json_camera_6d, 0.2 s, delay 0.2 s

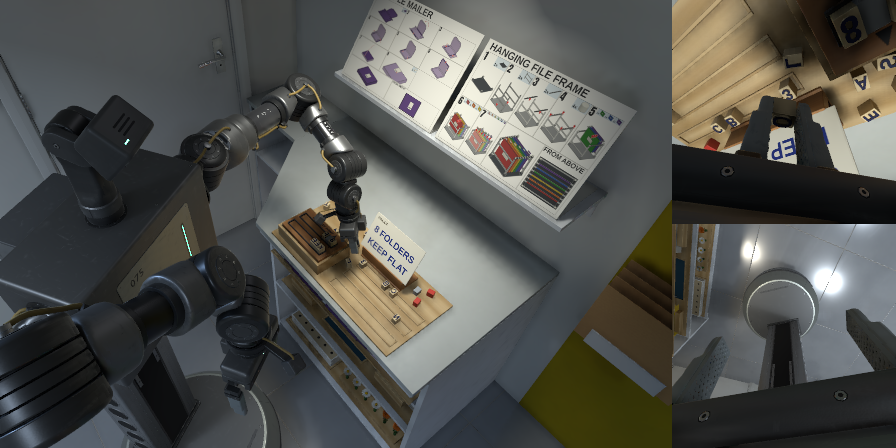R -135 259 829, -3 68 73, -33 69 -65, 110. L 57 67 1464, 17 73 66, 15 -68 72, 21. Camera 1223, 3 -68 -73
{"right": {"position": [-0.135, 0.259, 0.829], "rotation": [0.944, 0.262, -0.200, -0.328, 0.686, -0.649], "gripper": 0.110}, "left": {"position": [0.057, 0.067, 1.464], "rotation": [-0.975, 0.023, 0.222, 0.147, -0.683, 0.715], "gripper": 0.021}}

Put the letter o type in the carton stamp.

{"right": {"position": [-0.135, 0.260, 0.829], "rotation": [0.944, 0.261, -0.200, -0.328, 0.686, -0.649], "gripper": 0.110}, "left": {"position": [-0.017, 0.008, 1.491], "rotation": [-0.744, -0.348, 0.571, 0.667, -0.443, 0.599], "gripper": 0.016}}
